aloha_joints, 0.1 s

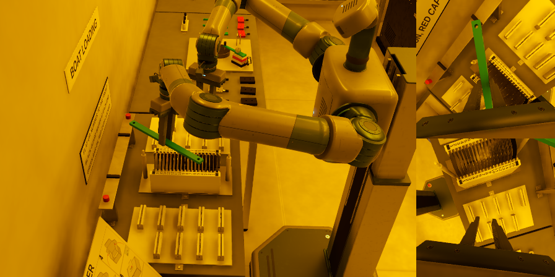R joints 111 46 -110 124 98 -77 11, 501 -211 171, 2 2 -100, 90 -44 1, 36. L joints 105 9 -105 89 98 -84 39, 631 -3 180, 11 13 -99, -60 -78 -17, 22. Torso joints 683. Base. Camera 476 1219 1191, 1 -77 -63, -100 -2 2
[1.836, 0.165, -1.831, 1.545, 1.704, -1.466, 0.687, 0.17, 1.934, 0.802, -1.917, 2.171, 1.715, -1.338, 0.199, 0.28, 0.683, 0.000, 0.000, 0.000]

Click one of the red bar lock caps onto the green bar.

[1.860, 0.169, -1.846, 1.628, 1.751, -1.467, 0.939, 0.00, 1.943, 0.843, -1.951, 2.036, 1.721, -1.348, 0.194, 0.28, 0.682, 0.000, 0.000, 0.000]
